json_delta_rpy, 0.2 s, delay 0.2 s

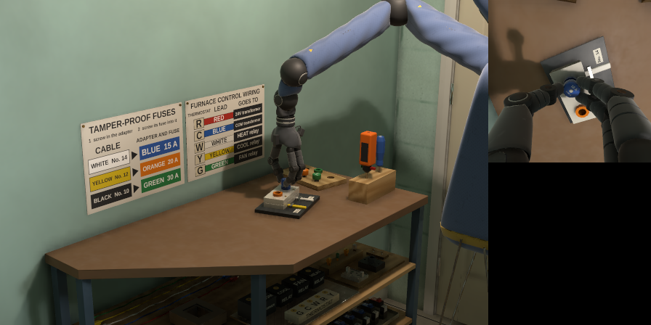R 760 82 82, 0 0 -100, -100 9 0, 19, tips 0 -21 176, 15 21 178, -15 21 178. Camera -669 1781 808, 66 -69 -29, -73 -69 -1

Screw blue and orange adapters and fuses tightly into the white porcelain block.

{"arm": {"position": {"x": -0.4, "y": -0.9, "z": -0.1}, "rotation": {"roll": 0.0, "pitch": 0.1, "yaw": -21.7}, "grip": 0.03}}
